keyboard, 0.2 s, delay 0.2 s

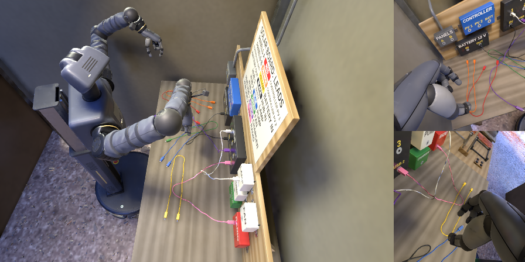R 3 885 608, 8 100 0, 0 0 -100, 24, tips 15 20 125, 15 74 125, 6 43 74, -10 40 66, -22 39 59. L -198 755 1024, 2 97 -26, -100 1 -6, 24, tips 16 -20 125, 15 -74 126, 6 -43 74, -10 -40 66, -22 -39 59. Base. Camera 1116, 4 83 56, 100 -5 0

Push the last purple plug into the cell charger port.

R> a9 f15 w21 e14 l1
